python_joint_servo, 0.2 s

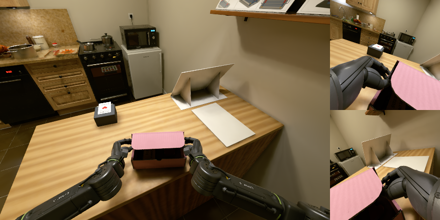R joints 23 42 -56 131 -18 -77 138, 486 -106 964, 65 55 -52, 66 -75 2, 8, tips 16 33 104, 21 56 108, 5 50 108, -9 36 47, -18 35 43. L joints 23 44 -54 131 -15 -73 137, 490 110 968, 62 -59 -51, -70 -72 -2, 8, tips 15 -31 105, 23 -54 108, 8 -51 108, -8 -36 47, -18 -35 42. Torso joints 756. Base. Head -4 39. Camera 135 -6 1437, 78 -5 -63, -7 -100 0
right.servo_j([0.398, 0.729, -0.983, 2.294, -0.321, -1.351, 2.407])
right.gripper.move(0.008)
right.move_thumb(0.016, 0.033, 0.104)
right.move_index(0.021, 0.056, 0.108)
right.move_middle(0.005, 0.050, 0.108)
right.move_ring(-0.009, 0.036, 0.047)
right.move_little(-0.018, 0.035, 0.043)
left.servo_j([0.395, 0.767, -0.948, 2.295, -0.269, -1.266, 2.383])
left.gripper.move(0.008)
left.move_thumb(0.015, -0.031, 0.105)
left.move_index(0.023, -0.054, 0.108)
left.move_middle(0.008, -0.051, 0.108)
left.move_ring(-0.008, -0.036, 0.047)
left.move_little(-0.018, -0.035, 0.042)
torso.move(0.756)
base.move(0.000, 0.000, 0.000)
head.move(-0.067, 0.680)

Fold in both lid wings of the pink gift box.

right.servo_j([0.361, 0.740, -1.002, 2.280, -0.337, -1.291, 2.425])
right.gripper.move(0.000)
right.move_thumb(0.016, 0.053, 0.095)
right.move_index(0.017, 0.035, 0.101)
right.move_middle(0.004, 0.032, 0.099)
right.move_ring(-0.009, 0.035, 0.047)
right.move_little(-0.018, 0.035, 0.042)
left.servo_j([0.359, 0.778, -0.968, 2.273, -0.282, -1.205, 2.392])
left.gripper.move(0.000)
left.move_thumb(0.016, -0.055, 0.095)
left.move_index(0.018, -0.035, 0.101)
left.move_middle(0.004, -0.032, 0.099)
left.move_ring(-0.008, -0.036, 0.046)
